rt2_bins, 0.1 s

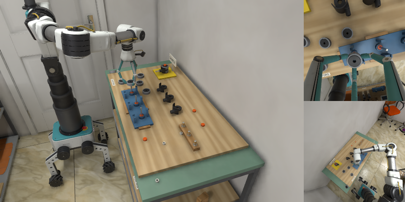R 441 -293 120, 0 0 -100, -70 -71 0, 43, tips 0 -28 199, 24 14 199, -25 14 199. Base. Camera 256 -1401 782, 22 78 -59, 96 -29 -3

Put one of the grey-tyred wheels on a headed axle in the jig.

0 128 129 127 128 128 128 214 128 128 128 128 128 128 128 128 128 128 128 128
